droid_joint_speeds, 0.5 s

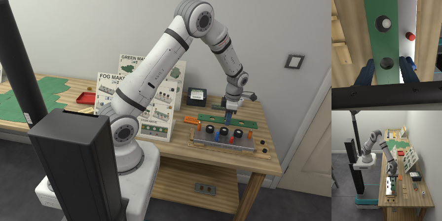R joints 47 37 103 0 40 43, 426 -396 124, 0 0 -100, -100 1 0, 47. Torso joints 588. Base. Camera -433 -248 734, 81 15 -57, 20 -98 3

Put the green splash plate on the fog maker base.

[0.01, 0.01, 0.03, 0.00, -0.04, -0.01, 0.66, 0.000, 0.000, 0.000, 0.000]
